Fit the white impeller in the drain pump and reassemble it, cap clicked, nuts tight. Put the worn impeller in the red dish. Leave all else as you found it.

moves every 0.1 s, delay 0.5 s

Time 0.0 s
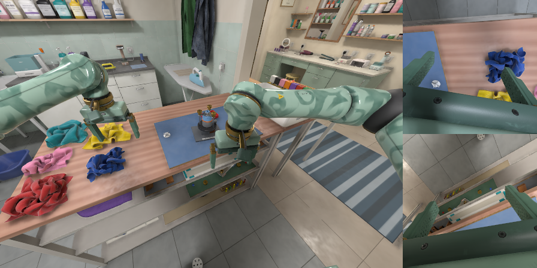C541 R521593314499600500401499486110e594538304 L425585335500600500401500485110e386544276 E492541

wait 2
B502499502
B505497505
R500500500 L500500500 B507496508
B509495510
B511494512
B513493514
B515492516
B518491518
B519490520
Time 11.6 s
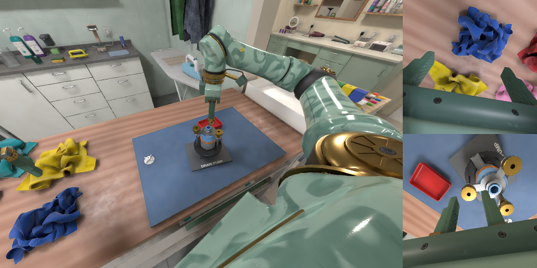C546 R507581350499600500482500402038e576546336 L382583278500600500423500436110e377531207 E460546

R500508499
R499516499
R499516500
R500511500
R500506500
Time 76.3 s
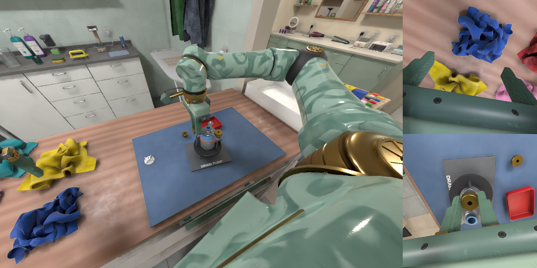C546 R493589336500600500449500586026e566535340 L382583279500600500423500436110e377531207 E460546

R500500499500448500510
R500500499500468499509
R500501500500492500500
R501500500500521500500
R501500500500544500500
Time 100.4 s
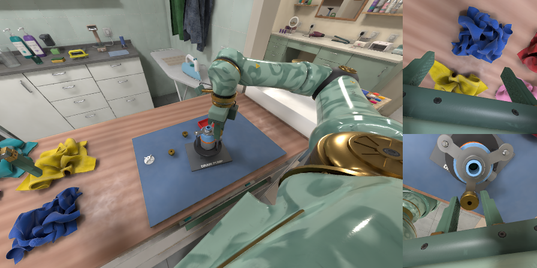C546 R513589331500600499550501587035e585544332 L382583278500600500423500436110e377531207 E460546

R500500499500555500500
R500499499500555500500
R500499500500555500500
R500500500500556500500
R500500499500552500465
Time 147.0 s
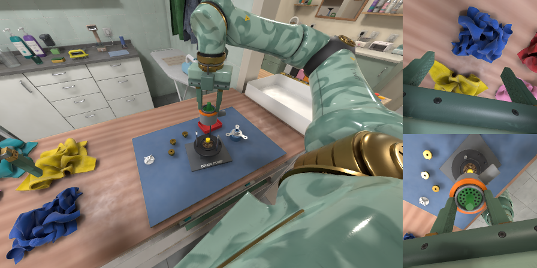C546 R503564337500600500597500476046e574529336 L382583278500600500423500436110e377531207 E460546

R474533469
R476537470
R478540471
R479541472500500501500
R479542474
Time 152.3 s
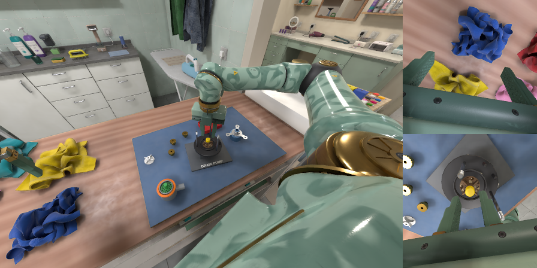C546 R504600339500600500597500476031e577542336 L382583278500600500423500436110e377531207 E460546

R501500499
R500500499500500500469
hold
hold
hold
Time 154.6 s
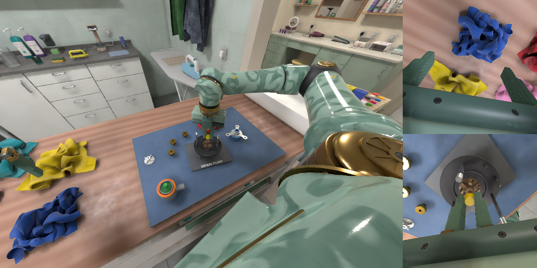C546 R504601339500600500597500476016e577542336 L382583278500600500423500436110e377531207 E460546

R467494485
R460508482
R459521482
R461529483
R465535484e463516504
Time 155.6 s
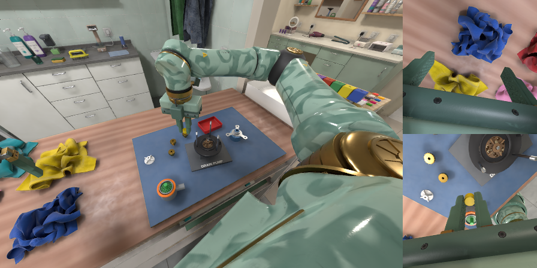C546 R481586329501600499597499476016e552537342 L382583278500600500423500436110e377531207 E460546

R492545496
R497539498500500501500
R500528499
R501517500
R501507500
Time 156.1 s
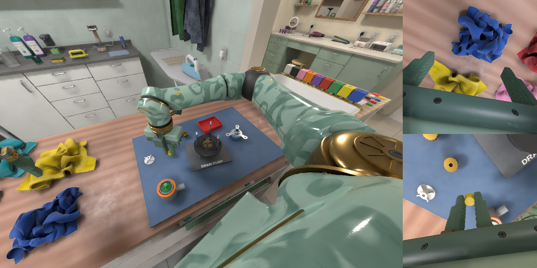C546 R467610322501600500597499476016e537550342 L382583278500600500423500436110e377531207 E460546

hold
hold
R500501500
R500500500500500500515
R500499499
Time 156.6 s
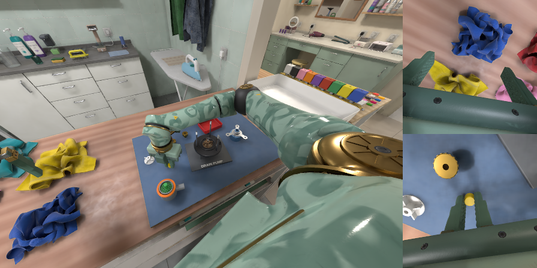C546 R465628321500600500597500476016e534560339 L382583278500600500423500436110e377531207 E460546

hold
R501499500
R501498500
R501490500
R500480500500500500491
R502469500
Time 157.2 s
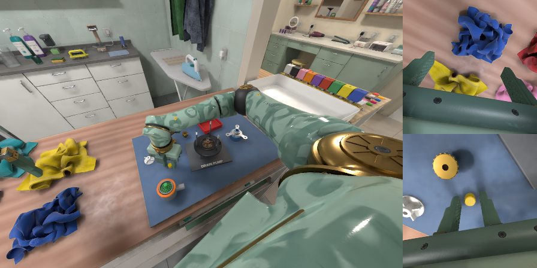C546 R465628321500600500597500476031e534560339 L382583278500600500423500436110e377531207 E460546

R504460501
R508455503
R513452505
R519452508
R525456510
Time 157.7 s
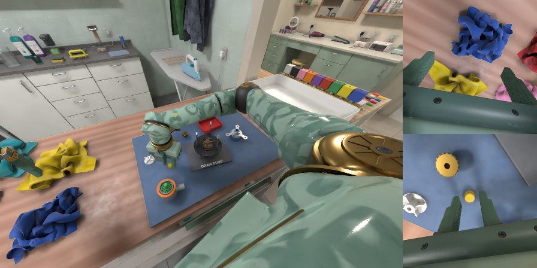C546 R465623321500600500597500476022e534558340 L382583278500600500423500436110e377531207 E460546

R531461513
R536467516
R541474518
R545481519
R546492520
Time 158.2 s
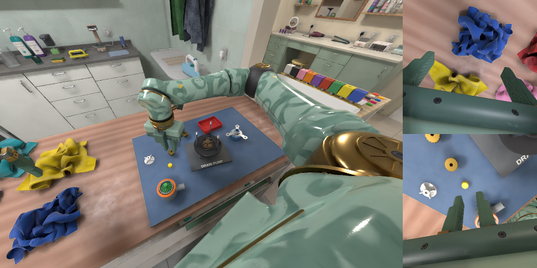C546 R470599323499600500597501476022e541544342 L382583278500600500423500436110e377531207 E460546

R543502519
R531510513
R519514508
R508510503
hold
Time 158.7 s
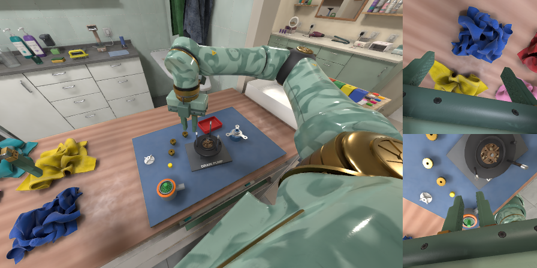C546 R490583332499600500597501476022e562536340 L382583278500600500423500436110e377531207 E460546

hold
hold
R500511500
R500524499
R501534499
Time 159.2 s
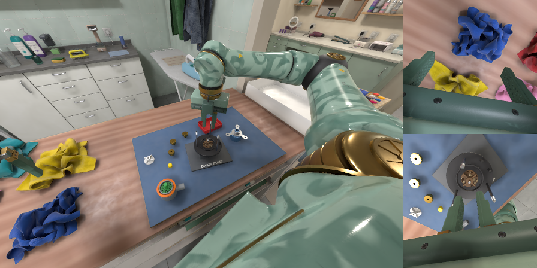C546 R504587338500600500597500476022e577538336 L382583278500600500423500436110e377531207 E460546

R501537499
R500532500
R500524500
R500517499
R500511499e500502500
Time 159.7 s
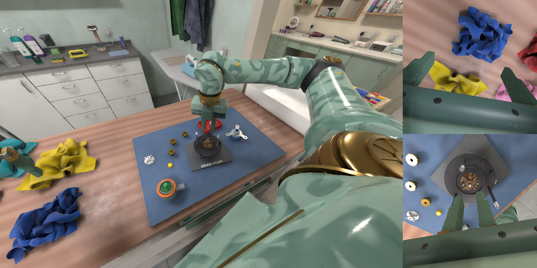C546 R504594338500600500597500476022e577540336 L382583278500600500423500436110e377531207 E460546

R500506499e500500500
R500503500e501500500
Re501500500
hold
hold
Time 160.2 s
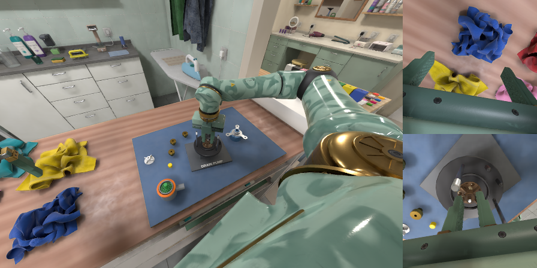C546 R504608338500600500597500476022e577546336 L382583278500600500423500436110e377531207 E460546

R501501500500500500478
hold
hold
hold
hold
hold
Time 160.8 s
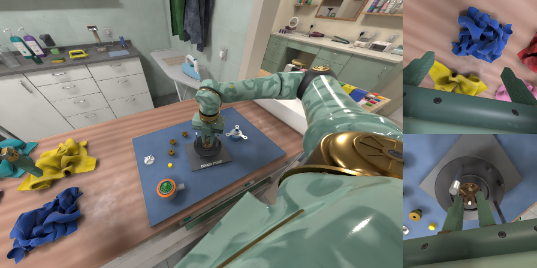C546 R504609339500600500597500476022e576546336 L382583279500600500423500436110e377531207 E460546

R500498500
R500495500
R500493500
R500493499
R500495499
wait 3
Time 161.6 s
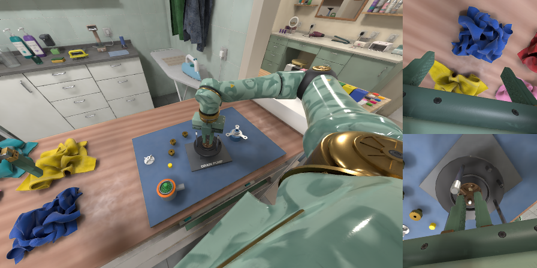C546 R504608338500600500597500476015e576546336 L382583278500600500423500436110e377531207 E460546

R500488500
R500477500
R500465500
R500458500
R501456500
R501458503
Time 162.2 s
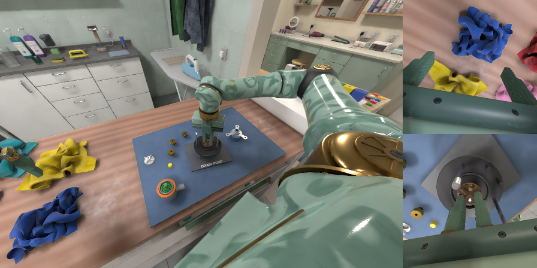C546 R504607338500600500597500476015e576545336 L382583278500600500423500436110e377531207 E460546

R502467513
R503477526
R504492540
R506505549
R506516551
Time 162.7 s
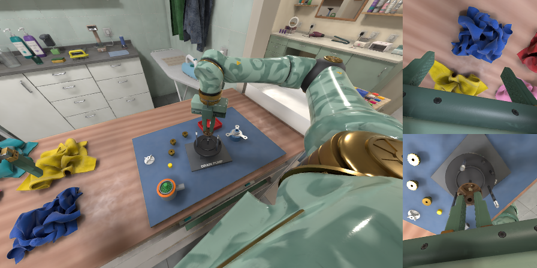C546 R504589339499600500597501476015e577539336 L382583278500600500423500436110e377531207 E460546

R506523550
R506530547e489506505
R505536543
R504542535
R504545527
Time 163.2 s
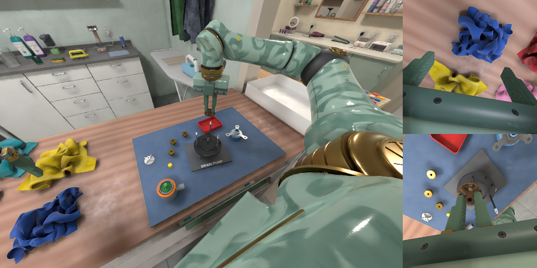C546 R506580355500600499597500476015e575535336 L382583278500600500423500436110e377531207 E460546

R502540517
R501530508
R500517502
hold
hold
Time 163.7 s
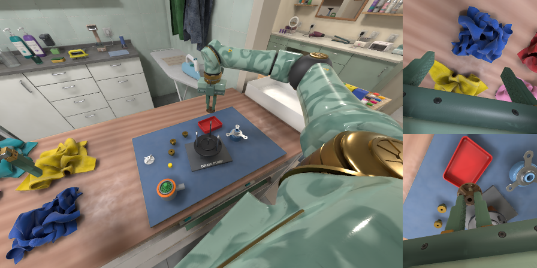C546 R509596379500600499597500476015e569539338 L382583278500600500423500436110e377531207 E460546

R501500499
hold
hold
R500502499
R499505499
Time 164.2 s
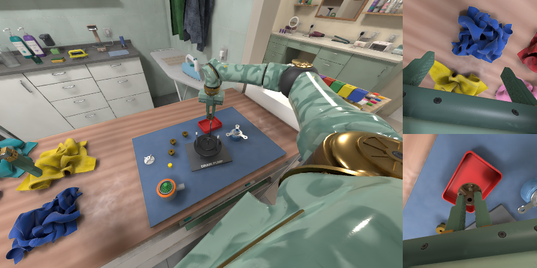C546 R509609384500600500597500476015e567545339 L382583278500600500423500436110e377531207 E460546

R499513499
R500521499
R501525500500501500500
R501524500
R500519499
R500512499
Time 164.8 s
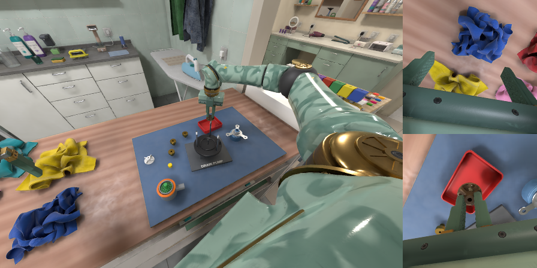C546 R509611383500600500597500476015e566545339 L382583278500600500423500436110e377531207 E460546

R500505500
hold
hold
hold
R501501500
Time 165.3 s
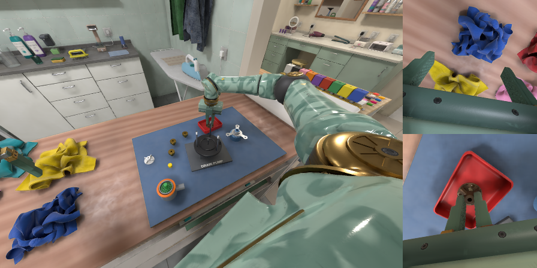C546 R509623383500600500597500475015e565551339 L382583278500600500423500436110e377531207 E460546

R501500500500500500512
R500499500
hold
hold
R501498499
R501490499
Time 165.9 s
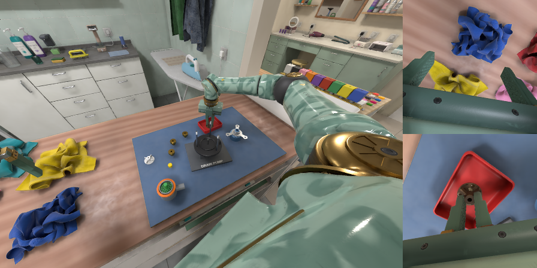C546 R509624383500600500597500475018e565551340 L382583278500600500423500436110e377531207 E460546

R499479499500500500495
R494469495
R487463489
R477466481
R467473474
R461482468
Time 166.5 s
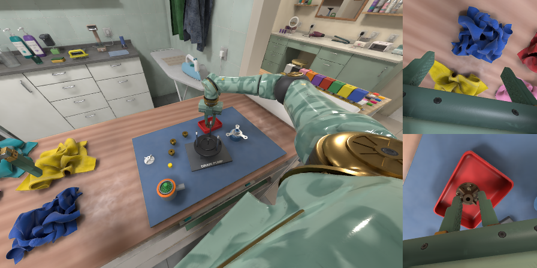C546 R509622383500600500597500475027e565550339 L382583278500600500423500436110e377531207 E460546

R459489466
R458496466
R458501466
R458505466e466501502
R458507466
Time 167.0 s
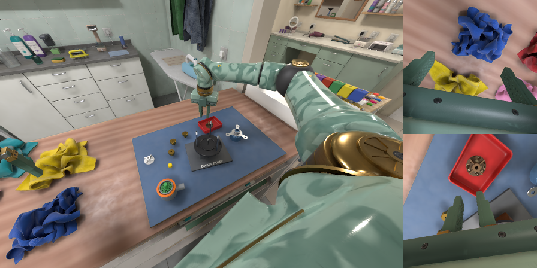C546 R499605376500600500597500475022e563544340 L382583278500600500423500436110e377531207 E460546

R458508466
R458510466500500500500
R459512468
R460514467
R461515468
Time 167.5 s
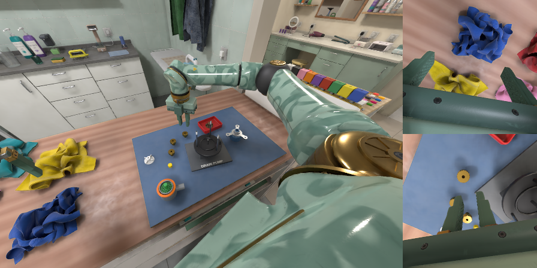C546 R476604357500600500597500475022e547544342 L382583278500600500423500436110e377531207 E460546

R463517470
R470517476500499501500
R480514484
R491507492
hold
